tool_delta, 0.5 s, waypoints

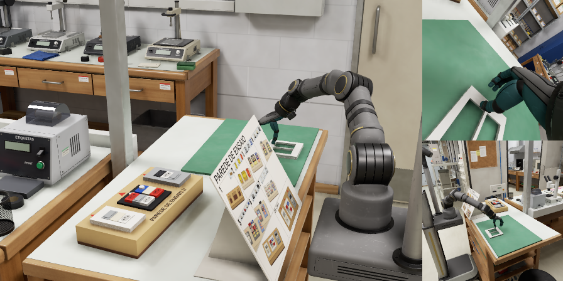R 190 741 1816, 0 100 0, -95 0 33, 35, tips 12 15 104, 18 63 106, 3 63 105. Base. Camera 793, 0 38 93, 100 0 0

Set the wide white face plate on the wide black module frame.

R481492505500499500501t501499500i500500500m500501500 B500500500
